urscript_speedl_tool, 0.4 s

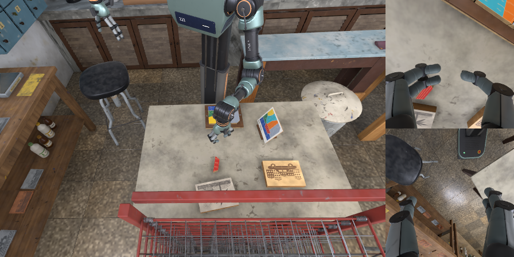R -450 542 968, 0 100 0, 85 0 -53, 126, tips 0 -75 146, 12 74 147, -12 74 147. L 104 903 541, 0 100 1, 92 0 39, 33, tips 0 28 130, 12 -23 130, -12 -23 130. Base. Camera 968, -4 83 56, 100 5 0

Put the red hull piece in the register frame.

speedl(in_tool([-0.001, 0.001, 0.000, 0.00, 0.00, 0.00]), a=5) # right
rq_move(0) # right
set_thumb([0.000, 0.000, 0.000]) # right
set_index([0.000, 0.000, 0.000]) # right
set_middle([0.000, 0.000, 0.000]) # right
speedl(in_tool([-0.122, -0.078, 0.004, 0.01, -0.02, 0.68]), a=5) # left
rq_move(191) # left
set_thumb([0.000, 0.000, 0.000]) # left
set_index([0.000, -0.003, 0.000]) # left
set_middle([0.000, -0.003, 0.001]) # left
set_base([0.000, 0.000, 0.000])
